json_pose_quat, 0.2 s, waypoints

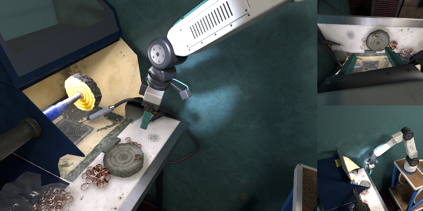R 805 -98 187, 25 7 -96, -27 96 0, 84. Camera 514 396 629, 37 -73 -58, -89 -46 0
{"arm": {"position": [0.805, -0.098, 0.187], "rotation": [0.132, -0.136, 0.982, 0.016], "gripper": 0.084}}

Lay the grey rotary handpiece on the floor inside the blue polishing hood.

{"done": true}
